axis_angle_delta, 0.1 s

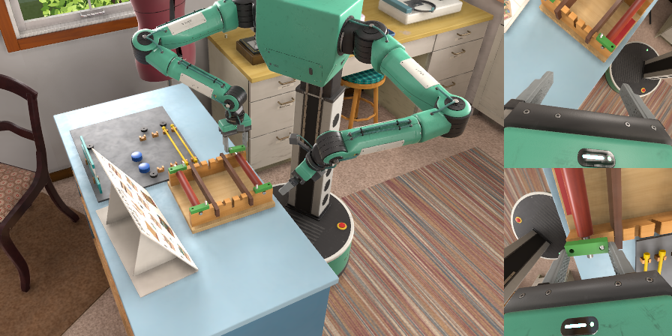R 386 -92 106, 0 0 -100, 84 -54 0, 63. L 563 246 236, -3 -53 -85, -100 4 1, 110. Base. Camera 1602 760 1267, -64 -41 -65, -54 84 0

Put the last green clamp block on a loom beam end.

right position: 0.1 0.0 -0.1; rotation: -0.57 0.82 0.01 0.1; gripper: 7.8
left position: 0.0 0.0 0.0; rotation: 0.90 -0.43 -0.04 0.1
base: 0.0 0.0 0.0
